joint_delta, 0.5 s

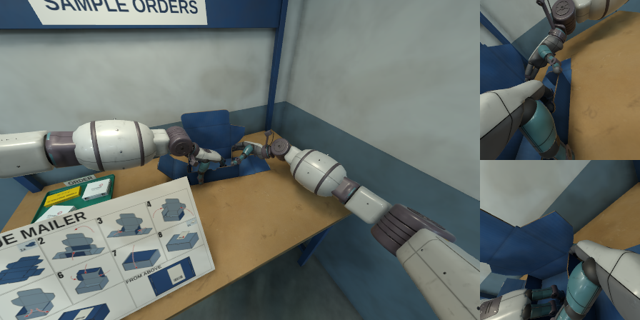R joints 82 28 -61 77 107 -39 36, 833 86 79, -33 90 -29, 93 26 -26, 119, tips 21 -28 144, 28 149 141, 7 149 144. L joints 115 51 -104 103 77 -41 12, 747 161 27, -3 6 -100, -71 70 6, 99, tips 20 2 153, 30 -118 154, 6 -118 155. Torso joints 425. Base. Head 3 40. Camera 225 4 567, 77 4 -64, 5 -100 0

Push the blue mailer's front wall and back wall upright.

R503497499498500492493500t500491495i503502496m498503494 L499493497491514492488504t500500501i500500500m500491501 B500500500
